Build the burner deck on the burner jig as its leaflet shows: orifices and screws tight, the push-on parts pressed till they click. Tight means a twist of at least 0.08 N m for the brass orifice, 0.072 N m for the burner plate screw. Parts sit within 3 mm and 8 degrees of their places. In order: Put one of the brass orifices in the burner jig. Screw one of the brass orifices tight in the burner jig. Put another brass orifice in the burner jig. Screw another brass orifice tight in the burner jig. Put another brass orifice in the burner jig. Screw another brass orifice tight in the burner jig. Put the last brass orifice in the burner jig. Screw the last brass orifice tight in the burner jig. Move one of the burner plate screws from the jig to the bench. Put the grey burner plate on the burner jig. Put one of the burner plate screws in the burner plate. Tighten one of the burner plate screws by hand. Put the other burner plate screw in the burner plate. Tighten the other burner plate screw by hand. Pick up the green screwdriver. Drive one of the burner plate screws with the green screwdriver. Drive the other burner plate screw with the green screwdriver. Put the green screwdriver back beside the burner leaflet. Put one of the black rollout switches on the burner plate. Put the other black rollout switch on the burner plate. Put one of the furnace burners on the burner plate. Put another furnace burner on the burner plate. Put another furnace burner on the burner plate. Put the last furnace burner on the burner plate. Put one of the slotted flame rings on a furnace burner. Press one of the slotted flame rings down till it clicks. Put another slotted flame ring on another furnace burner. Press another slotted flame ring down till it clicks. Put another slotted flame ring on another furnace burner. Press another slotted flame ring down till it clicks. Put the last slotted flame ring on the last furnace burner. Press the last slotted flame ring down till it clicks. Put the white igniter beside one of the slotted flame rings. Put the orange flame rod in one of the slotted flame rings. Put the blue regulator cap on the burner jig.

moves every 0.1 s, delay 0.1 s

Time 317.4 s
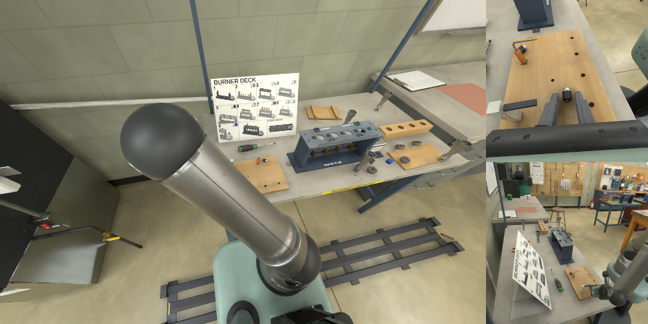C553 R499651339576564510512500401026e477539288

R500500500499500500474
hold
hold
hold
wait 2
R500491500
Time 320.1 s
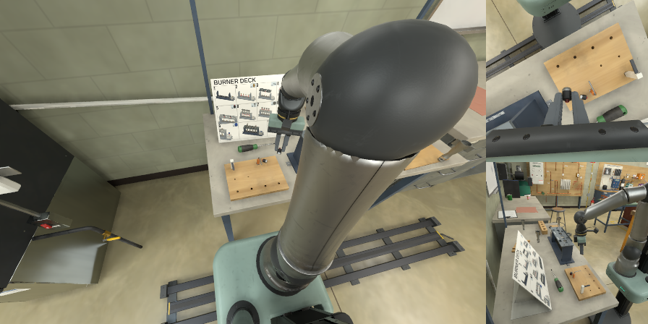C553 R537615353497599487403500523014e529518281

R525490511510529495500
R525491510509529494500
R525491510509529493500
R525491510508528492500
R526492510507528491500
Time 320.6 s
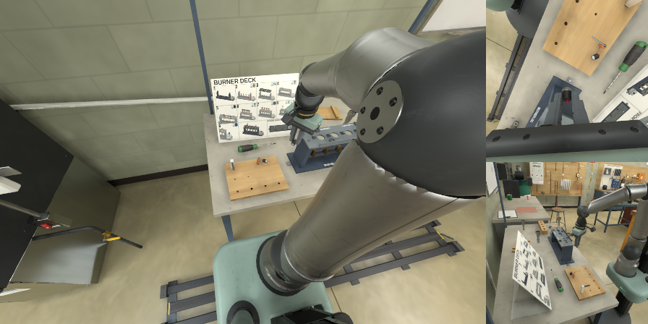C553 R551609359505600505430500571014e537517273

R526493509507529490500
R527492508506529490500
R527492507504529490500
R526494507502529489500
R527494507501529488500e474505528
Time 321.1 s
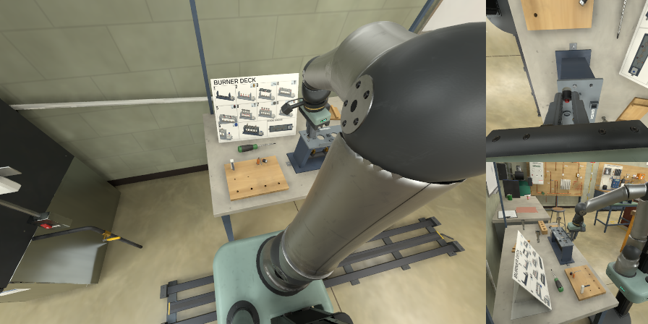C553 R566605364528596506479500598014e535518275

R527494506500529488500e468508534
R525495505499529488500
R526497504498529489500
R525499504497529489500
R524501504495529489500
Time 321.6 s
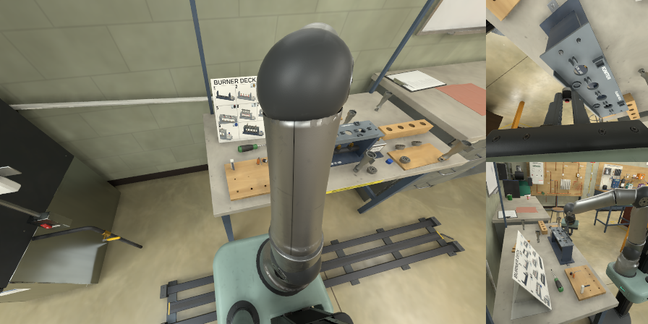C553 R581603367545588483535500594014e519523296

R523504504494528490500
R521508503494525492500
R514513501496518495500
R507515501498510497500
R503509500499504499500
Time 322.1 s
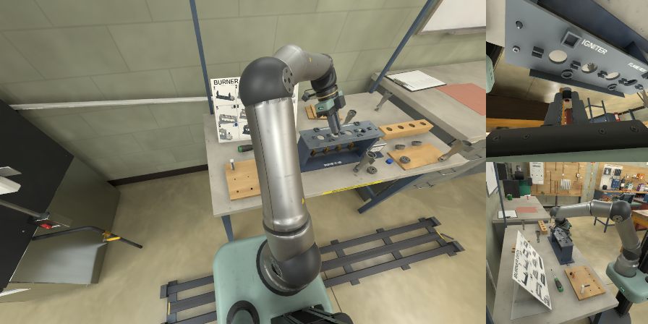C553 R591607368544578455572500569014e512539323

hold
hold
hold
R500508501500501501500
R500515501501502503500
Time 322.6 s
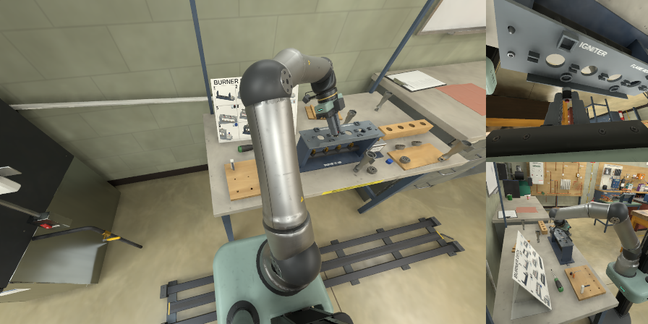C553 R591609368543577453573500568014e513541326

R500515501
R500511499
hold
R500502500
hold
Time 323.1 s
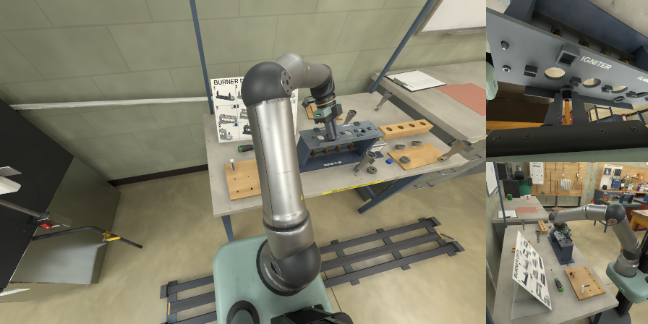C553 R591615368540579453575502567014e513543328

hold
R500503500
R500506500
R500509500
R500511500500500501500
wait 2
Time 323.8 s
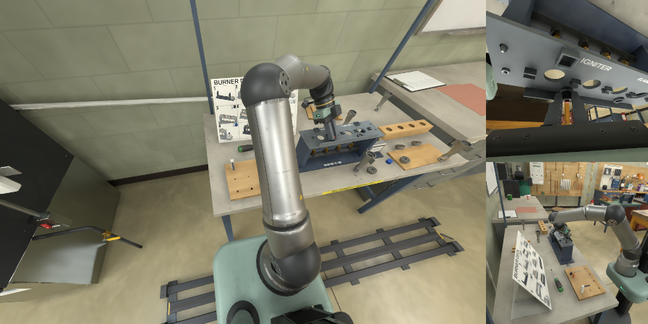C553 R592615369541578453574501567015e513544329

hold
R500506499
R500503499
R500500499
R500498499
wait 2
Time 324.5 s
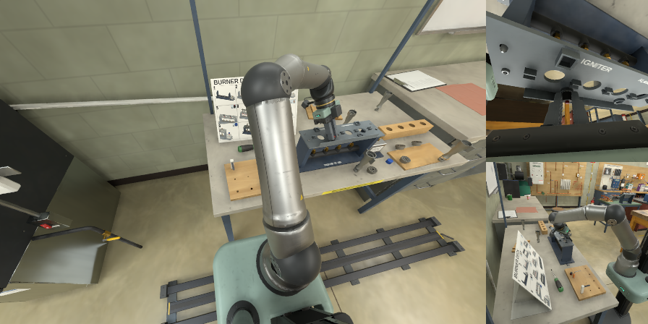C553 R591615368540579453574502567014e513543328

R500498499499500500510
R500498499499500500508
hold
R500500501
hold
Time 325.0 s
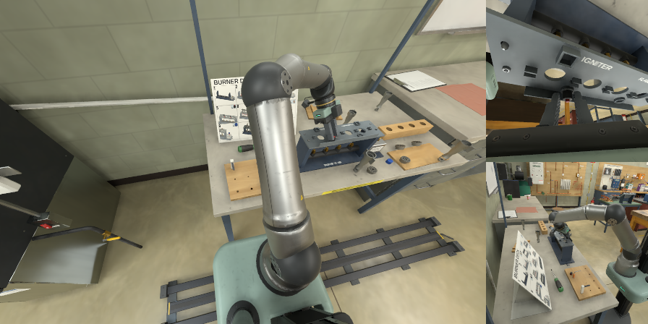C553 R591615368540579453574502567022e514543328

R500500500
hold
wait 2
R500491500
R498481500501500500500
R487473500503498503500
